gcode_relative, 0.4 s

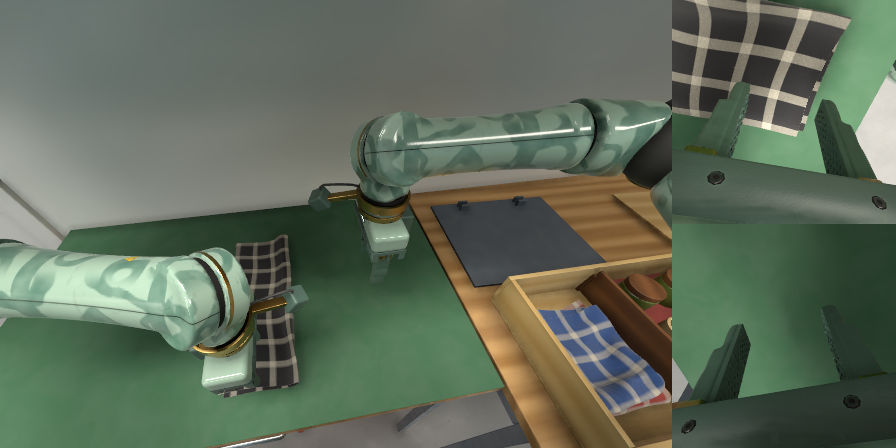R 435 -122 123, 0 0 -100, 100 -1 0, 57. L 335 88 62, 5 0 -100, -100 0 -5, 52. Base. Head -10 46. Camera 181 -14 491, 68 -12 -72, -17 -98 0

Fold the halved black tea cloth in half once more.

T2 G91 G1 X-1.5 Y0.3 Z-7.6
